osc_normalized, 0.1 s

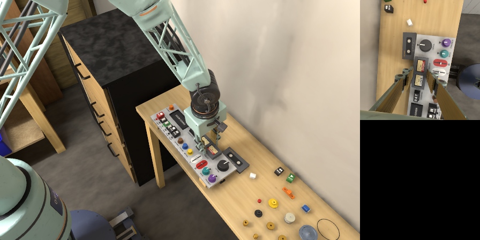R 731 -184 70, 14 1 -99, -99 -3 -14, 46. Base. Camera 331 -625 947, 33 54 -78, 84 -55 -2

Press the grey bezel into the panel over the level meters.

[0.000, -0.001, -0.011, 0.000, 0.000, 0.000, 0.59, 0.000, 0.000, 0.000]
